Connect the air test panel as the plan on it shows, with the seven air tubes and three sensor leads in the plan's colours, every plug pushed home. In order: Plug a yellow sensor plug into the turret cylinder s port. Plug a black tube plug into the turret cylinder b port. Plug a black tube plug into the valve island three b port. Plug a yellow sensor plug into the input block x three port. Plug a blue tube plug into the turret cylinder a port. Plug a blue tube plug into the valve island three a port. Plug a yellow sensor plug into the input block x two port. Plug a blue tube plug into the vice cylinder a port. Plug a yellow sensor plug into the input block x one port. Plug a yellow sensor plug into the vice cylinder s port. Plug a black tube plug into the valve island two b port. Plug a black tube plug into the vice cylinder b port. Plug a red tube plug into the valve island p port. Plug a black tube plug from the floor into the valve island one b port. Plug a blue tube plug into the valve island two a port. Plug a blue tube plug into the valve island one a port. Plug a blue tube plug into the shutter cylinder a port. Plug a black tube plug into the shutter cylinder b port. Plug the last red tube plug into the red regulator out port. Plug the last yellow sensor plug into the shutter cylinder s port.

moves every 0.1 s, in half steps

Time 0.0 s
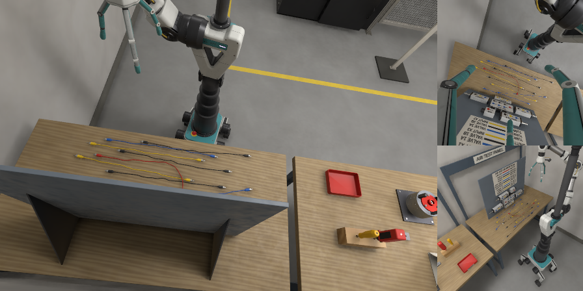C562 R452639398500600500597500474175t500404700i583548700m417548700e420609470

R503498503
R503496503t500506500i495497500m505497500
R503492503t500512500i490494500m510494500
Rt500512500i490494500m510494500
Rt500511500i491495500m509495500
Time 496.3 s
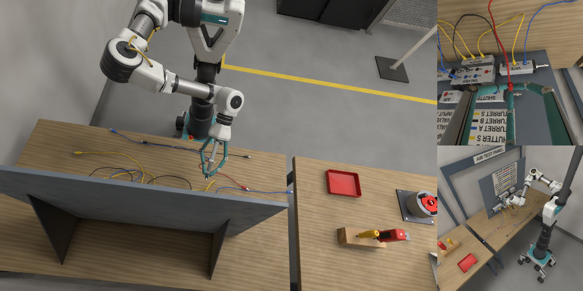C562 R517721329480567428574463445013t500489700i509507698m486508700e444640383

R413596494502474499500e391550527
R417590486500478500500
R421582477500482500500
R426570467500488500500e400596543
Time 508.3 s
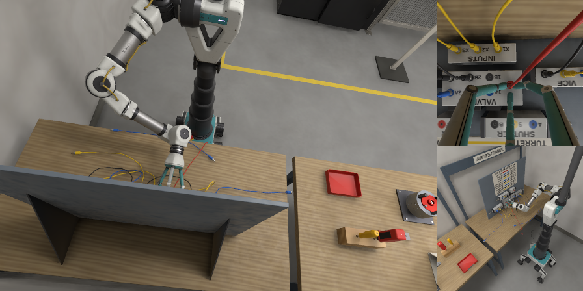C562 R479753307488525404583450477014t500488700i510506698m486508700e414690402

hold
hold
hold
hold
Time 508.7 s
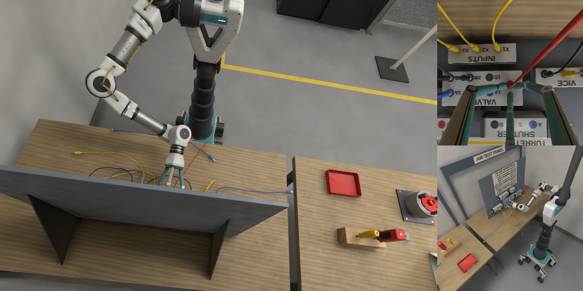C562 R479753307488525404583450477014t500488700i510506698m486508700e414690402

R501498498
R500498494
R502496491498500501500
R501496489
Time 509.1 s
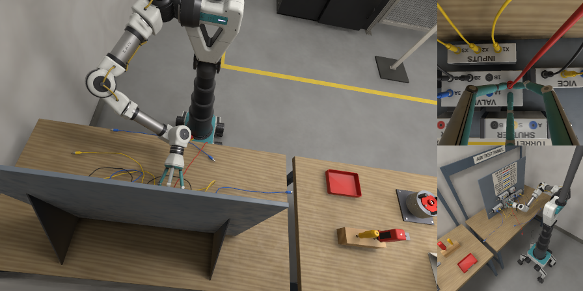C562 R479753306488525404583450477014t500488700i510506698m486508700e414690402

hold
hold
hold
hold
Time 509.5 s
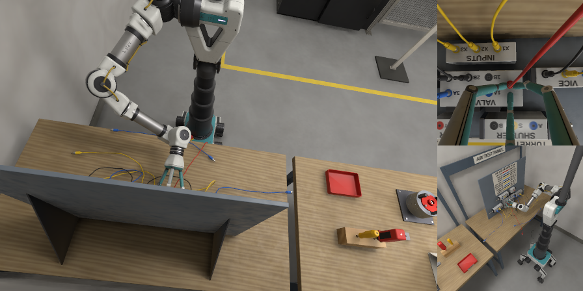C562 R479753305488524404583450477013t500488700i510506698m486508700e415690402

hold
hold
hold
hold
R501498496
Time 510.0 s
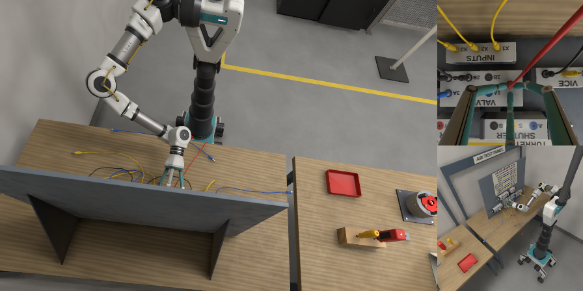C562 R479753305488524404583450477013t500488700i510506698m486508700e415690402

R500498492
hold
R500496492
hold
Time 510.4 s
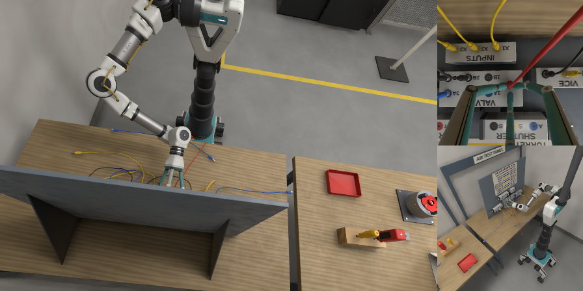C562 R479753305488524404583450477013t500488700i510506698m486508700e415690402

hold
R500498494
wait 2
R500498494500500500500t500507498i495493498
R499498498500498500500t500502499i498498499
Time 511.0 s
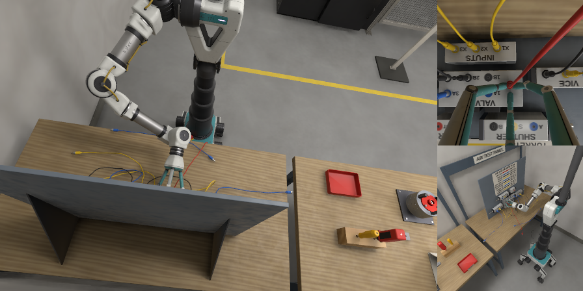C562 R479753305488524404583450477013t500488700i510506698m486508700e415690402

R500506515502492501500t500499500i501500500
R502514535505486503500t500499500i501500500m499501500
R501516541507484502500t500498500i502500500m498501500
R502512537505486503500
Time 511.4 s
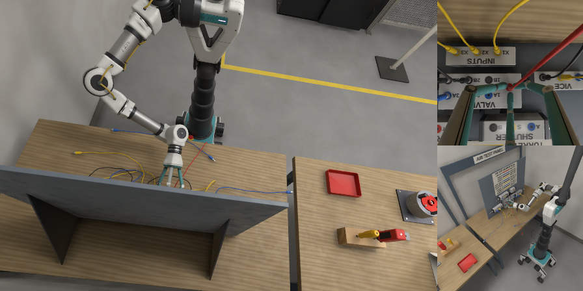C562 R479755308494527404585451481017t500486700i512507698m485509700e411690404

R502504520m500499500e480502516
Rt500498500m501499500
Ri501500501
hold
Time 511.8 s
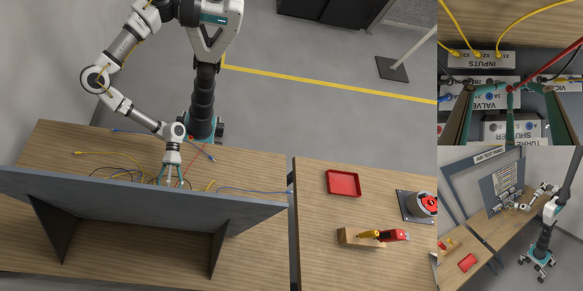C562 R479756311497528404586452484019t500483700i513507699m485508700e409690406

hold
Rt500516496i483491493m517490493
hold
Rt500515497i487492495m517490493
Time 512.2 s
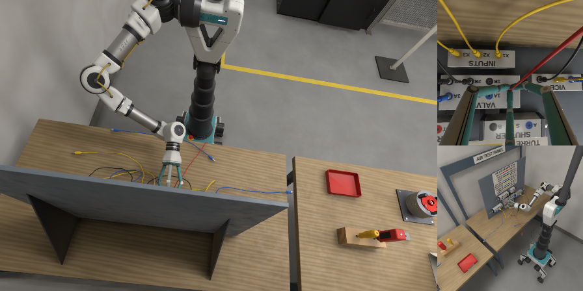C562 R479756311497527404586452484004t500493698i507504697m491505698e409690406

Rt500514496i483491492m517491492
Rt500514496
hold
hold
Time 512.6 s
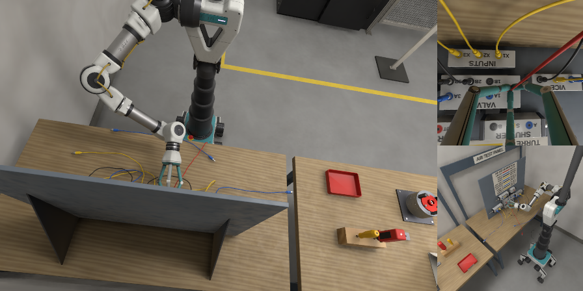C562 R479756311497527404586452484003t500495699i507505697m491506697e409690406

hold
hold
R502494499
R502490499
R501488496
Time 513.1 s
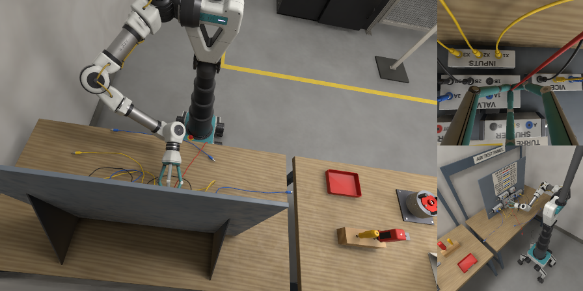C562 R479756311497528404586452484003t500495699i507505697m491506697e409690406

R500490492
R499492488
R499494482
R498496478
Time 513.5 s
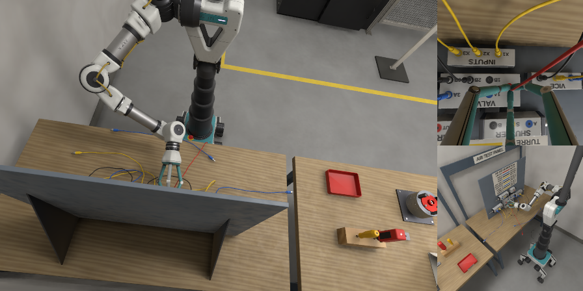C562 R479755311498528404586452484003t500495699i507505697m492506697e409689406

R497496474
R496496472
R497496474
R497496474
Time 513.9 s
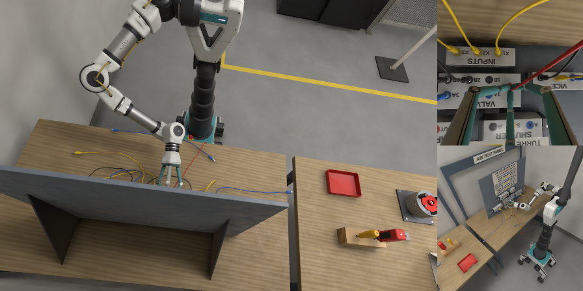C562 R479755309498528404586452484003t500494699i507504696m492505696e409689406

hold
hold
hold
hold
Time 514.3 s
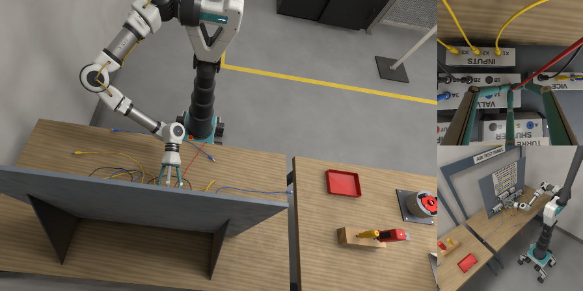C562 R479755309498528404586452484003t500494699i507503696m492505696e409689406

hold
R499496484
R500496494
R501498502e496494501
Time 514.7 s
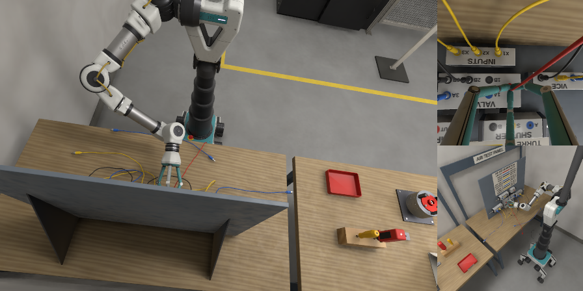C562 R479755309497528404586452484003t500494699i507503696m492505696e409690406

R502498506
R502496508
hold
hold
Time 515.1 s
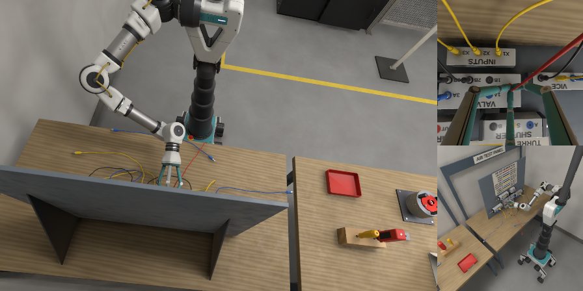C562 R479755310497528404586452484003t500494699i506504696m491506697e409689406

hold
hold
hold
Rt500487500i509505503m494503503
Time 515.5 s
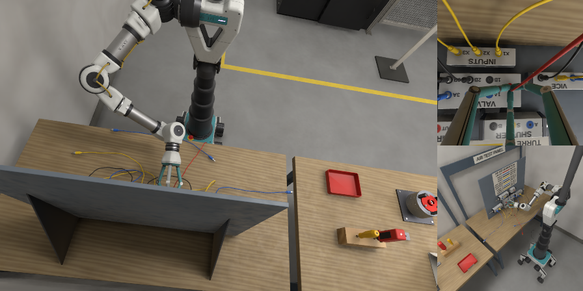C562 R479755310497528404586452484002t500495699i506504696m491506697e409689406

Rt500482500i513507504m490505504
Rt500481501i515508504m489506504
Rt500496500i506503501m495503501
R501490504t500503500i499499499m501500499
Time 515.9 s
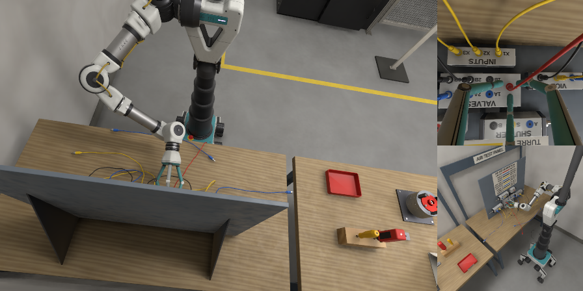C562 R479755310497528404586452484033t500476699i520511700m481511701e408689406

R503476512t500505500i497498499m502499499
R504456520506502498500
R506442527516504499500i499500500
R507438533529506498500i499500500e475444499
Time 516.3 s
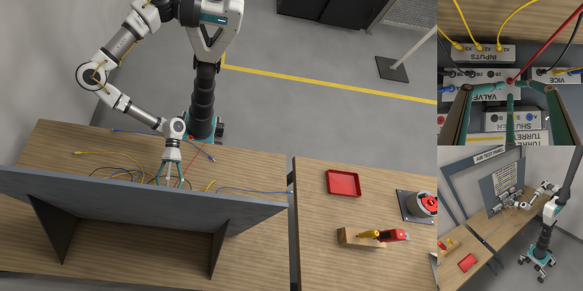C562 R479749313496531405586452481026t500481699i517510699m483510700e406686407

R510442535537508498500e481438493
R517454545541512497500e494444485
R530470560541516497500e510462478
R544490581537518498500e531484470
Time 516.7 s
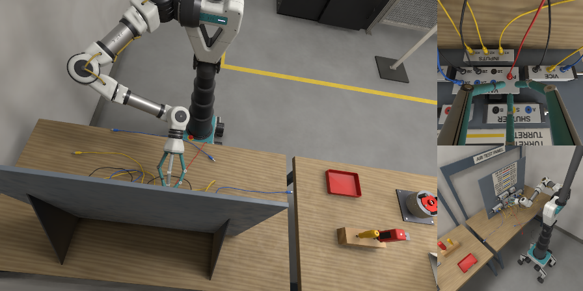C562 R481742320492551415583456466025t500481699i516510699m483510700e405677404

R556510594530522498500e550510465
R562524601524524497500e564532463
R565534604518526497500e574552467
R565538604516526498500e579562471
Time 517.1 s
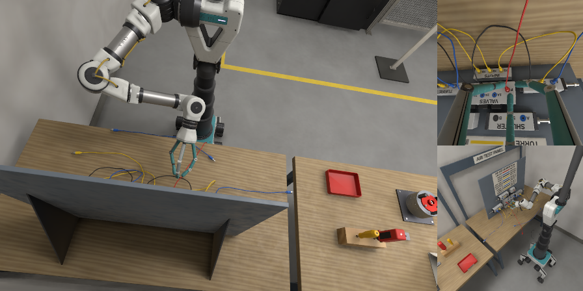C562 R490747338483565426577461449025t500481699i516510699m483510700e415681398

R566540606516524498500e581568479
R564544602513524496500e584572487
R561552599513522496500e578574497
R555564592512518497500e571576507
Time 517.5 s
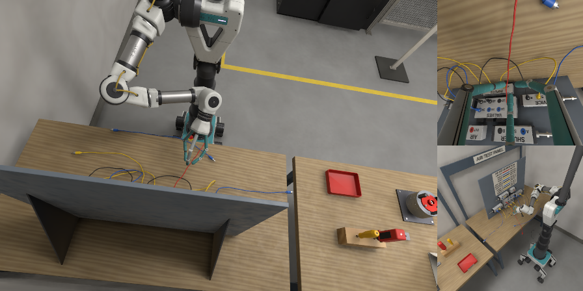C562 R500755356475571434568465435025t500481699i516510699m483510700e429693395

R549578584510514497500e561576516
R539584570506510498500e549568519
R530582554e537556521
R521568538e524540518
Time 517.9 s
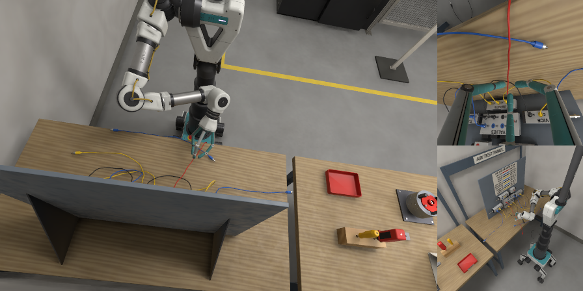C562 R507769369471574439562467429025t500481699i516510699m483510700e439705398

R513550525e512526513
R508530514
R504514507
R503504503
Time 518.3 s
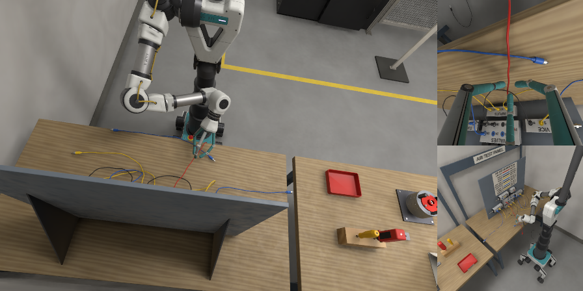C562 R509776372471574439562467429025t500481699i516510699m483510700e442709400

hold
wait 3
R502498501500502500500
hold
hold
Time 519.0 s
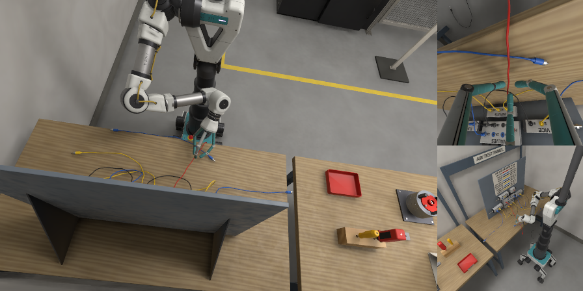C562 R509776372471574440562467429025t500481699i516510699m483510700e442709400

R493498506
R482496511
R471494516
R468492518
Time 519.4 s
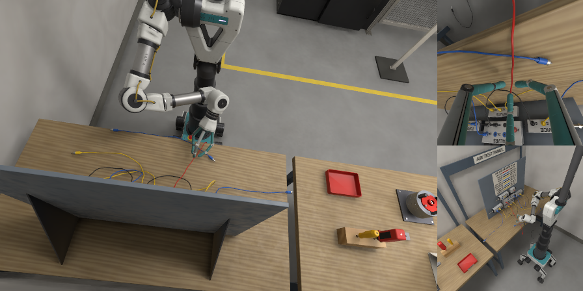C562 R507776373471574440562467429025t500481699i516510699m483510700e439709401

R471492516
R480494512
R490496507
hold
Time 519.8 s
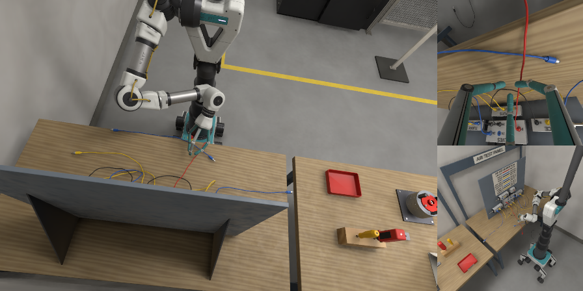C562 R502775375471574440562466429025t500481699i516510699m483510700e435709402

hold
hold
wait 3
R515494508504498499500
R529490513507498496500e512496492
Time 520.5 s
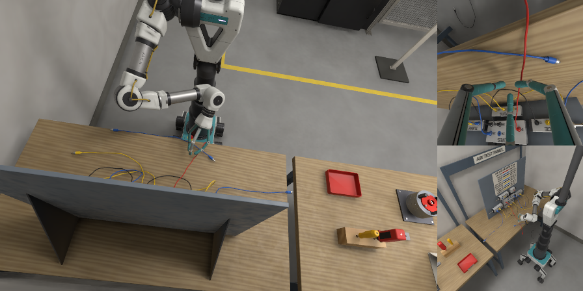C562 R502775375471575440562467429025t500481699i516510699m483510700e435709402

R542488517509496495500
R549490517511498495500
R545504520511498495500
R535518521509498495500
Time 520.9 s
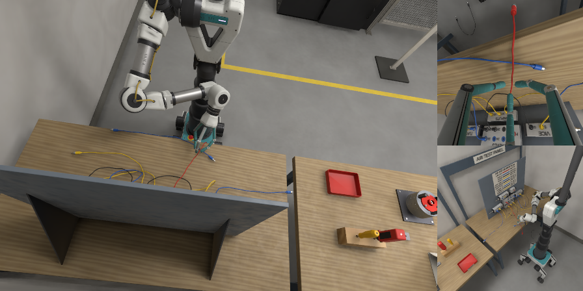C562 R510775379475580445562470428025t500481699i516510699m483510700e440710401

R521528517
R511532509504500499500
R505528505
R502524501
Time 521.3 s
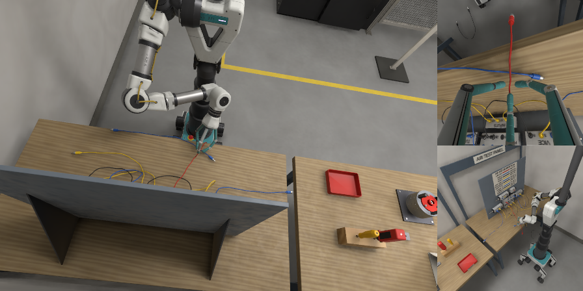C562 R512780380475581447562471427025t500481699i516510699m483510700e442712402

R502514501
R502508501
hold
hold
